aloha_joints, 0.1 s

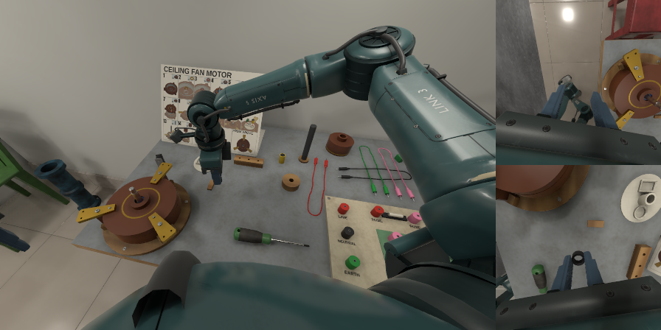R joints 102 19 -113 92 -79 71 -6, 463 -52 106, 0 0 -100, 97 -26 0, 21. L joints 114 82 -108 129 -84 92 -88, 330 330 182, 0 0 -100, 71 -70 0, 46. Torso joints 400. Base. Head -18 46. Camera 106 -25 509, 66 -22 -72, -32 -95 0
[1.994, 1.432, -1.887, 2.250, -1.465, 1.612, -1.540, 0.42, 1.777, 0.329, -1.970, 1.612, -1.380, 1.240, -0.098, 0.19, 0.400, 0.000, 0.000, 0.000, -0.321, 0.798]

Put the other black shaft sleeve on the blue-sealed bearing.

[1.994, 1.434, -1.888, 2.249, -1.466, 1.611, -1.542, 0.42, 1.776, 0.327, -1.970, 1.611, -1.379, 1.240, -0.097, 0.00, 0.400, 0.000, 0.000, 0.004, -0.321, 0.797]
